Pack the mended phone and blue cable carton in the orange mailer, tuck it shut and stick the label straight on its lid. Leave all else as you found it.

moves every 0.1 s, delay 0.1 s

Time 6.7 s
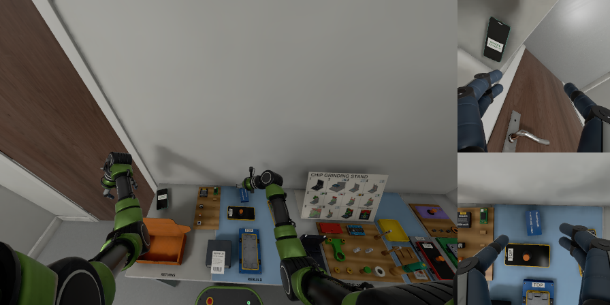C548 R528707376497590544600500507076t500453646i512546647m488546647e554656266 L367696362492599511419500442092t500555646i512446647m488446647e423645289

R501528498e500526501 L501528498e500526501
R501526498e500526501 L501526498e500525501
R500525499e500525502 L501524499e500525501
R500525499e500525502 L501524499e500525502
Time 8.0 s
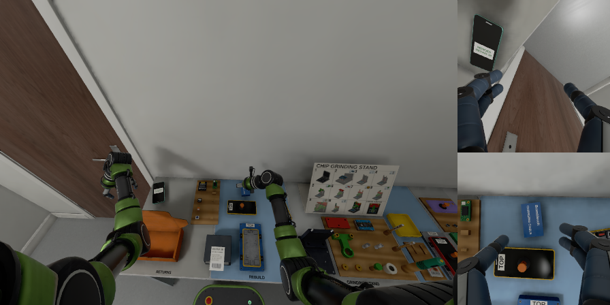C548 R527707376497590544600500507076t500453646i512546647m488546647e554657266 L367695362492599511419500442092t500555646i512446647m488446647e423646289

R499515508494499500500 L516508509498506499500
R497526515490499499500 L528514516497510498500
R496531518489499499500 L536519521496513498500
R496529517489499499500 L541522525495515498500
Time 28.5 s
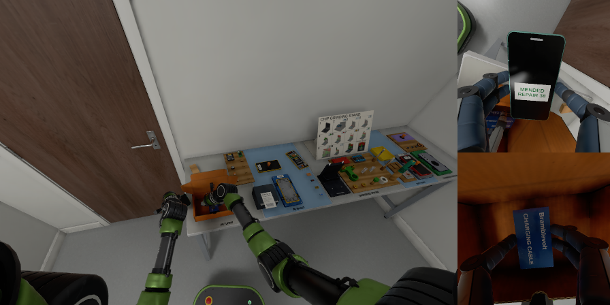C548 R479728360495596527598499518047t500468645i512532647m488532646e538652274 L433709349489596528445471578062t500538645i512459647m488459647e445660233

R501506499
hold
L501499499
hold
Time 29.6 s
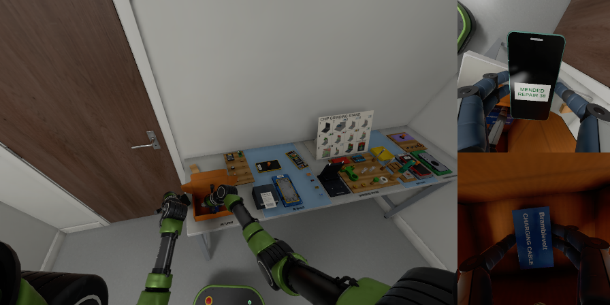C548 R479730360495596527598499519054t500464646i512535647m488535646e537652275 L433709349489596528445471578062t500538645i512459647m488459647e445660233

Rt500495500
hold
hold
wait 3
R501493498
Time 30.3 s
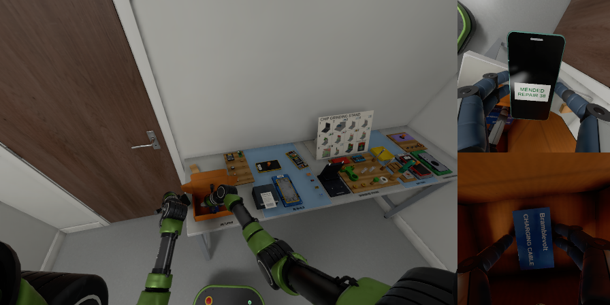C548 R479730360495596527598500519063t500459646i512539647m488540647e537652275 L433709349489596528445471578062t500538645i512459647m488459647e445660233

R501484497
R501474496
R502469494
R503467493
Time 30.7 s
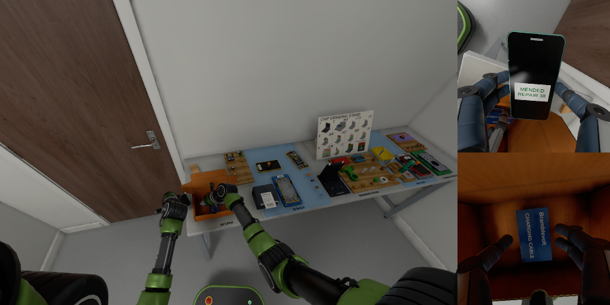C548 R479724360495596527598500519063t500459646i512539647m488540647e538653273 L433709349489596528445471578062t500538645i512459647m488459647e445660233

R504467493 Lt500484498i500515498
R510469494501500501500 L508497499500502500500
R521472496503501503500 L519493500498505500500
R536477499506502505500 L535492502496510499500
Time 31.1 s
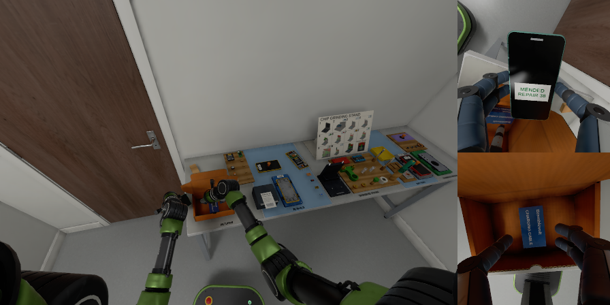C548 R481713358495596528598500519063t500459646i512539647m488540647e540655269 L435708349490596528446471579063t500539645i512459647m488459647e445660233

R552483501509503507500 L550493506495513499500
R563488504512503508500 L561497509494516499500
R568491505513503509500 L565499511493517499500
R569491506513503509500 L565501511493517499500
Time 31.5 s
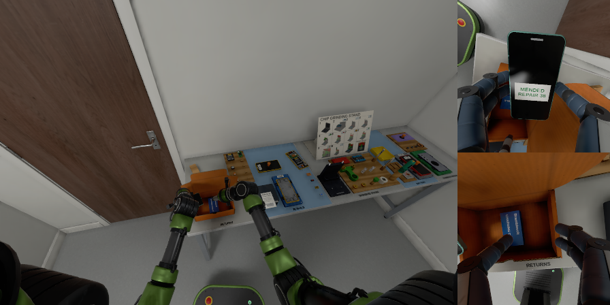C547 R498707359488591539599507516063t500459646i512539647m488540647e549658260 L452707351494597523459477588063t500539645i512459647m488459647e444660237

R568491506513504509500 L564502511493517499500
R561492505511504507500 L558503511494515498500
R549493504509503506500 L547503510495512498500
R533495502506502504500 L531502507497508498500
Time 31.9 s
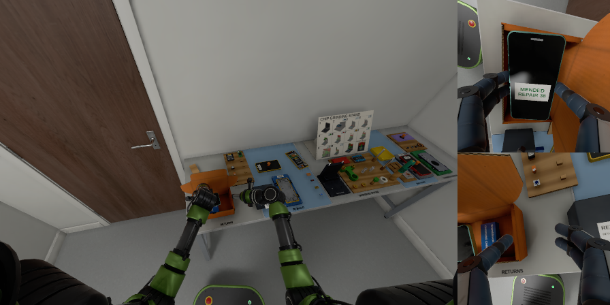C548 R521704361480583552598515513063t500459646i512539647m488540647e554660249 L473708355499599515477485596063t500539645i512459647m488459647e446660248

R517497501504501502500 L515501503498504499500
hold
L500499499
hold
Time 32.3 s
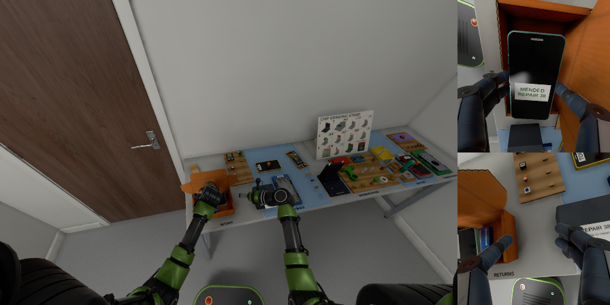C548 R527703362478580556598517513063t500459646i512539647m488540647e555660246 L479709356501599512482488598063t500539645i512459647m488459647e449660252

hold
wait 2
R499499500
hold
hold
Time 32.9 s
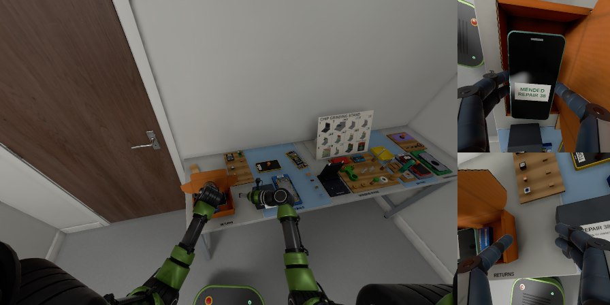C548 R527703362479580556598517513063t500459646i512539647m488540647e555660247 L479709356501599512481488598063t500539645i512459647m488459647e449660252

hold
Rt500504500i500496500m500496500 L499510503500501500500
Rt500512500i500488500m500488500 L498521508
Rt500512500m500488500 L497532511
R500500499t500501500i500499500m500499500 L497534510501501500500
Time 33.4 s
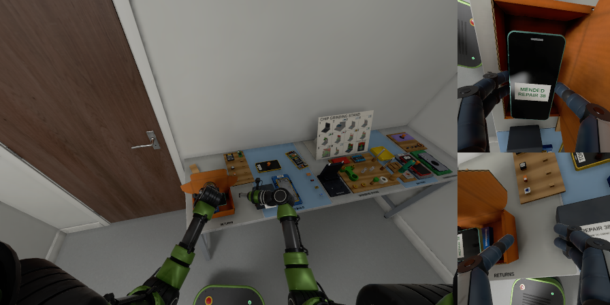C547 R527703362479580556598517513055t500463646i512536647m488536647e555660247 L479712358501599512482488598063t500539645i512459647m488459647e449660253

Rt500505499i500495499m500496499 L497530507
Rm500496500 L498523504
Rt500504499i500496499m500497500 L499517501
Rt500506499i500495499m500496499 L500512500
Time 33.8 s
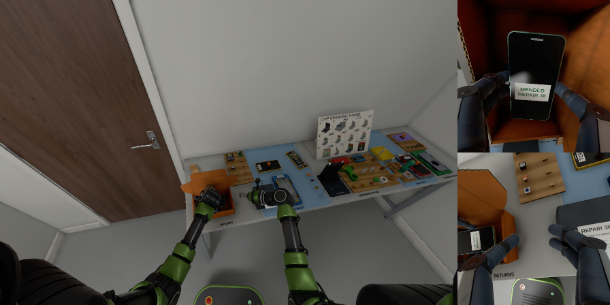C548 R527703362479580556598517513039t500472645i512528646m488528646e555660247 L478724361501599513483487598063t500539645i512459646m488459647e450660256

Rt500501500i500499500m500498500 L500507500
Rt500502500i500499500m500498500
Rt500498501
hold
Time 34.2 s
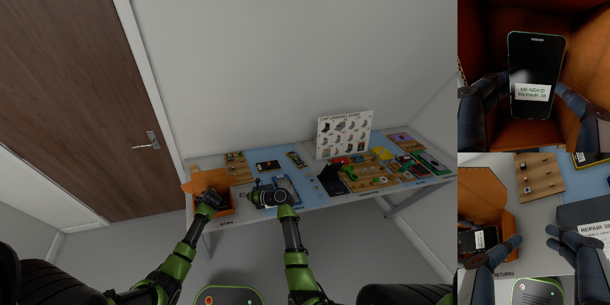C547 R527703363479580556598517513034t500474645i512526646m488526646e555660248 L478726362501599513483488598062t500539645i512459646m488460646e450660258

hold
R497500499 Li500513499m500513498
R488503495500497500500 L500505499t500492500i500506500m500506500
R476508491500495500500 Lt500501500i500500501m500500501
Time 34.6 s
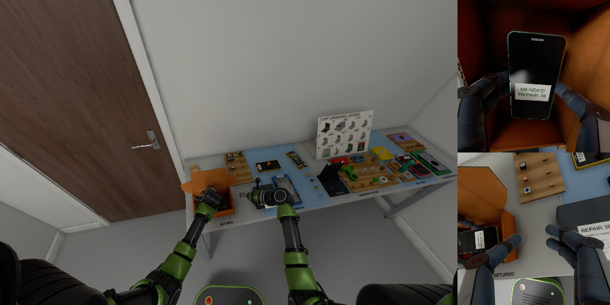C547 R527704363479580556598517513036t500473646i512526646m488526646e555660248 L478726362501599512483488598063t500539645i512459646m488459646e450659258

R462514486500491500500 Lt500502500i500499500m500498500
R453517483500490500500 L500503499t500502499i500497500m500497500
R455516484500490500500 L500494498t500503499i500495500m500495500
R464512487500492500500 L500482496t500503500
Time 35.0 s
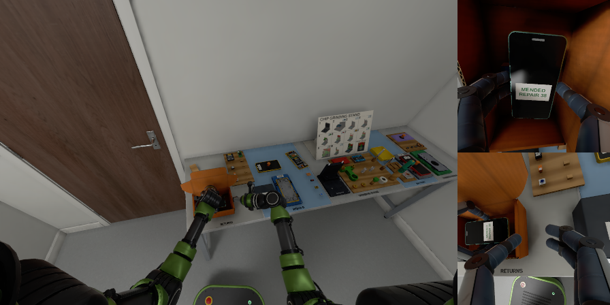C547 R516708359474580554596517521036t500473646i512526646m488526646e555660247 L478726362501599512483488598066t500542645i512459645m488459646e450659258

R479506492500495500500 L501465493m500496500
L502451489t500502500i500500501m500499500
R498500497 L502442483502500501500t500501500m500501500
L501438479504501501500
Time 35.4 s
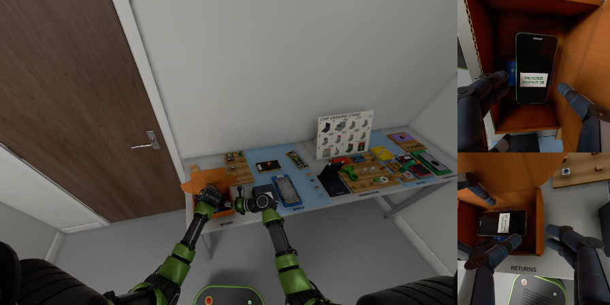C548 R506711355471580552595517528036t500473646i512526646m488526646e554660246 L479713359501599513483487598073t500545645i512454646m488455646e449660253

L498437479505500502500
L496436484506500502500
L495435493505500502500
L494434503505500502500
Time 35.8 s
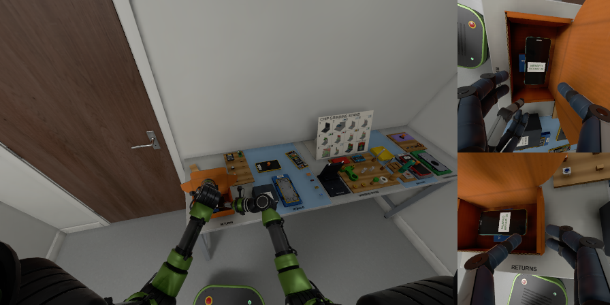C547 R506711355470580552594517528036t500473646i512526646m488526646e554660247 L478694353499598519484481597073t500545645i512455646m488455646e447660249

L491436515504500502500
L488442526503499502500
L485455539503499502500
L484469548
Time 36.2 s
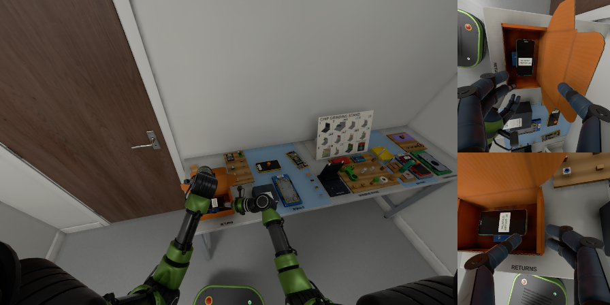C547 R506711355470580552594517528036t500473646i512526646m488526646e554660247 L475672358497597524484476596073t500545645i512455646m488455646e450660255

L485483546
L488492536
L493498520
L497499508
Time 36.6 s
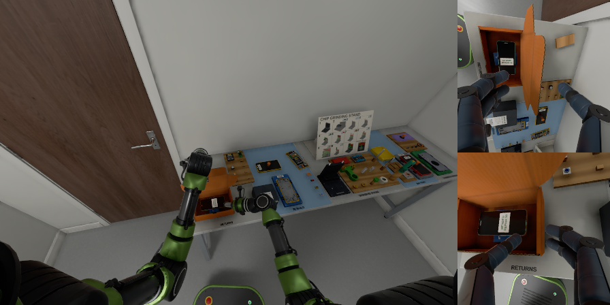C548 R506711355470580552594517528036t500473646i512526646m488526646e554660246 L470664373496597525484474595073t500545645i512455646m488455646e453656270

hold
hold
hold
R501506501500498500500t500504500i500497501m500496501 L499507501502498501500t500495500i500504500m500505500
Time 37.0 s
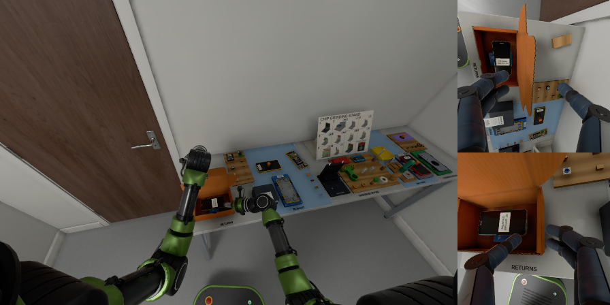C547 R506711355470580552594517528036t500473646i512526646m488526646e554660246 L469664375496597526484474595073t500545645i512455646m488455646e453656272

R502512502500497500500t500505500i500496501 L498514503504497501500i500505500
R502518502500497500500t500505500i500496500m500495500 L498520503504497501500t500495500i500505500m500505500
R501519500500498500500t500505500i500495500m500494500 L499522502504498501500t500495500i500505500m500505500
R500518500t500505500i500494500m500494500 L500522500t500495500i500505500m500505500
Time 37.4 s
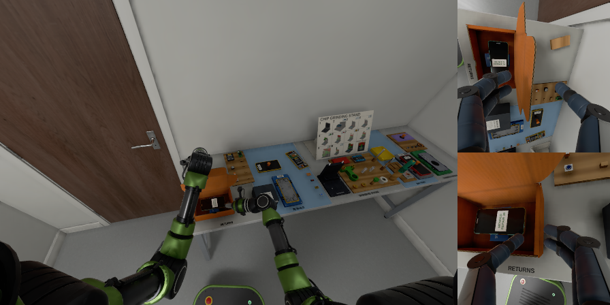C548 R506716356469580551594517531027t500478646i512522647m488522647e554660248 L469669377494596529481470594063t500540645i512460646m488460646e453657268

R500516499t500505500m500494500 L500519499t500495500i500505500m500505500
R500510499t500505500i500495500m500494500 L500512498t500495500i500505500m500505500
Rt500505500i500494500m500494500 Lt500495500i500505500m500505500
Rt500505500i500494500m500494500 Lt500495500i500505500m500505500
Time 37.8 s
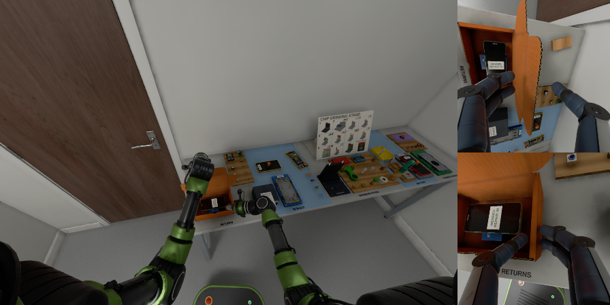C548 R506721356469580550593517532016t500483646i512517647m488515647e554660250 L469675377493595530481469593053t500535645i512465647m488465646e452658266

Rt500505500i500494500m500497500 Lt500495500i500505500m500504500
Rt500505500i500494500m500499499 Lt500495500i500505500m500504500
Rt500503499i500497499m500495498 Lt500495500i500505500m500504500
Rt500508495i500493496m500490496 Lt500495500i500505500m500504500
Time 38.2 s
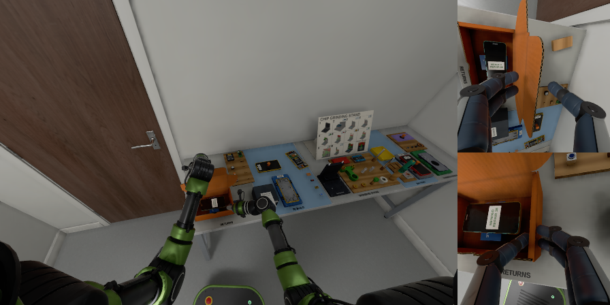C548 R506721356469580550593517532008t500487646i512512648m488513647e554660250 L469675377493595530481469593042t500529645i512470647m488470646e452658266

Rt500514493i500488494m500486495 Lt500495500i500505500m500504500
Rt500515492i500487494m500486494 Lt500495500i500505500m500504500
Lt500495500i500505500m500504500
R500499499 Lt500495500i500505500m500504500
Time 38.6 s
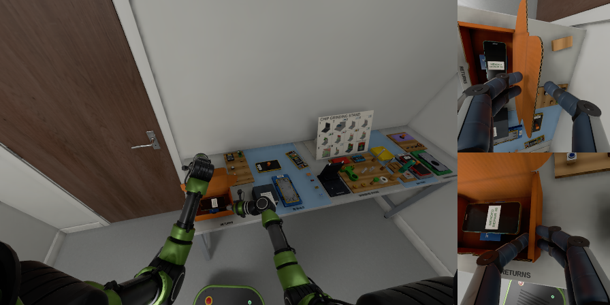C548 R507721356469581550593517531005t500488645i512511646m488511647e554660249 L469675377493595530481469593031t500523645i512476647m488475646e452658266

Lt500495500i500505500m500504500
Lt500495500i500505500m500504500
Lt500495500i500505500m500504500
Lt500495500i500505500m500504500
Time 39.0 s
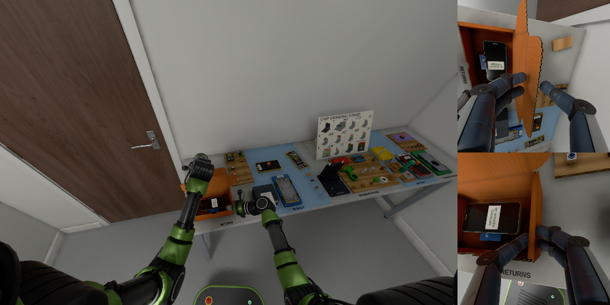C548 R507721356469581550593516531005t500489645i512511646m488511646e554660249 L469675377493595530481469593018t500517645i512482647m488480646e452658266

Lt500495500i500505500m500504500
Lt500495500i500505500m500504500
Lt500495500i500505500m500504500
Lt500495500i500505500m500504500
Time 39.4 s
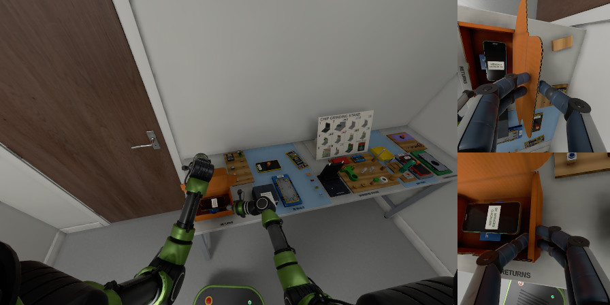C548 R507721356469581550593516531005t500489645i512511646m488510646e554660249 L469675377493595530481469593009t500511645i512487647m488484646e452658266

Lt500495500i500505500m500504500
Lt500501500i500500499m500504501
Li500500499m500504500
Lt500501499m500505500
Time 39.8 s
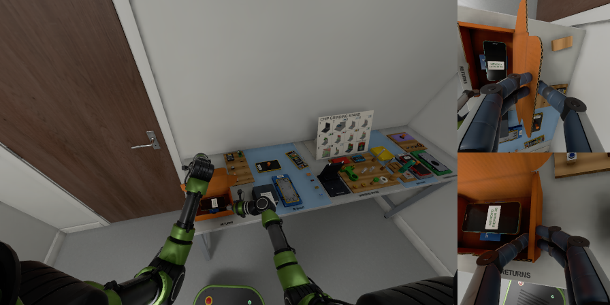C548 R507721356469581550593516531005t500489645i512511646m488510646e554660250 L469675377493595530481469593003t500509646i512490647m488488647e452658266

Lt500499500m500501500
L501499496504500501500t500490496i500506498m500506498
L502500492509500502500t500481491i500513495m500512494
L503502487514500503500t500475485i500520491m500520490
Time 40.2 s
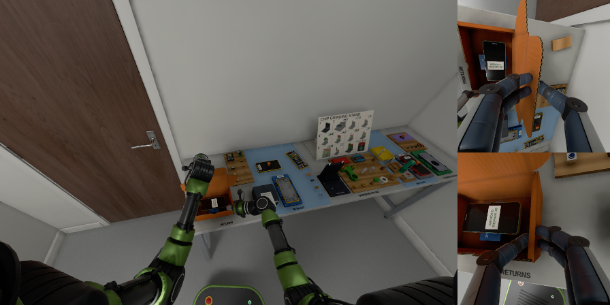C548 R507721355469581550593516531005t500489645i512511646m488510646e554660249 L469675376492594534481465592000t500507645i512491646m488490647e451658263

L503503484518500504500m500520490
L502505484521500504500
L502506485522500505500i500518491
L502508487522500505500
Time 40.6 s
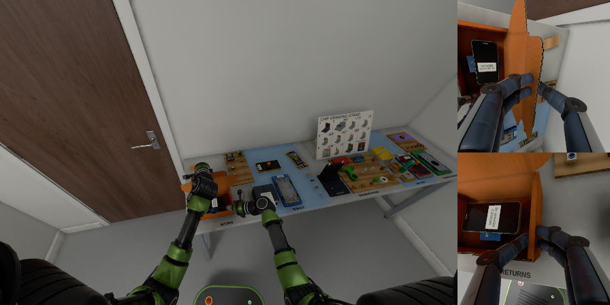C547 R506721356469580550593516531005t500488645i512511646m488510646e554660250 L470676372488583555483444581000t500507645i512492646m488491646e447660250

L502510488522500505500
L501511490522500505500
L501513491522500505500
L501515493522500505500
